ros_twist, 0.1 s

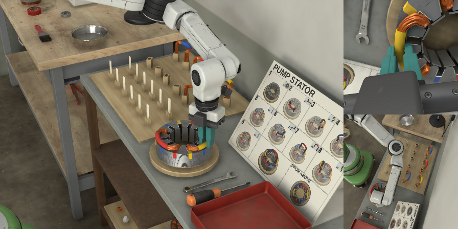R 620 -464 90, 1 -3 -100, -39 92 -3, 14. Base. Camera -132 -1470 1007, 44 71 -55, 84 -54 -1

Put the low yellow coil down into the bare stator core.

twist: {linear: {x: 0.000, y: 0.000, z: 0.000}, angular: {x: 0.00, y: 0.00, z: 0.00}}
gripper: {position: 0.028}
cmd_vel: {linear: {x: 0.000, y: 0.000}, angular: {z: 0.00}}
